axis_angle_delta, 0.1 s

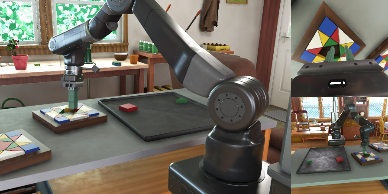R 662 244 930, -17 11 -98, -82 53 20, 33. Base. Camera -445 547 1278, 84 -47 -26, -48 -87 2

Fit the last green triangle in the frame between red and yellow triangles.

position: 0.3 -4.5 0.3; rotation: -0.37 -0.64 0.68 1.5; gripper: 4.1
base: 0.0 0.0 0.0
